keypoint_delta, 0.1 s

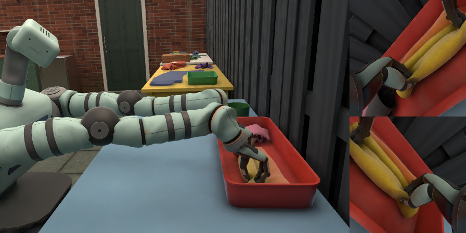R 197 390 678, -2 100 1, 100 2 -4, 7, tips 12 29 104, 18 48 105, 3 49 104. L 206 389 846, -2 100 0, -100 -2 5, 7, tips 14 -29 104, 18 -47 105, 4 -49 104. Base. Camera 425, -1 29 96, 100 4 0

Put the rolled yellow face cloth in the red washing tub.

R501502500506501500492500500t501509497i499495498m500498499 L502501500505501500492501500t500489496i499506498m500502499 B500500500
